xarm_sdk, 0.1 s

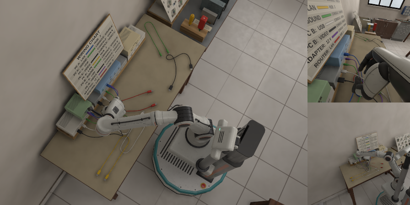R 623 192 134, 44 -10 -90, -21 -98 0, 8, tips 24 45 154, 25 88 156, 9 61 106, -14 57 94, -30 56 85. Base. Camera 154 628 1973, 13 -31 -94, -85 -52 6
arm.set_servo_cartesian([622.6, 191.7, 134.3, 179.7, -26.5, -11.9])
arm.set_gripper_position(51)
arm.move_thumb(24.5, 45.1, 154.4)
arm.move_index(25.0, 87.9, 156.4)
arm.move_middle(9.0, 61.3, 105.8)
arm.move_ring(-14.0, 57.4, 93.5)
arm.move_little(-30.3, 55.8, 84.7)
base.move(0.0, 0.0, 0.0)

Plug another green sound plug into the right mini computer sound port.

arm.set_servo_cartesian([622.9, 192.6, 133.7, 179.7, -26.4, -11.8])
arm.set_gripper_position(52)
arm.move_thumb(24.5, 44.8, 154.9)
arm.move_index(25.2, 87.2, 155.9)
arm.move_middle(9.0, 61.4, 105.9)
arm.move_little(-29.8, 55.9, 84.6)
base.move(11.1, -51.4, -0.1)
